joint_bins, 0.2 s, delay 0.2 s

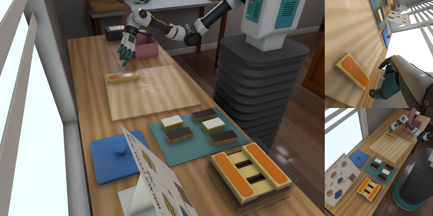R joints 37 18 83 53 -85 -93, 622 -257 116, 58 -3 -82, 5 100 0, 44, tips 15 6 125, 15 87 126, 7 44 74, -10 40 66, -21 40 59. Torso joints 437. Base. Camera 806 857 647, -27 -75 -60, -94 34 -1

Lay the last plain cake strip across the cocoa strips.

125 126 120 128 136 120 118 128 128 128 128 128 128 128 128 128 128 128 128 128 128 128 128 128 128 128
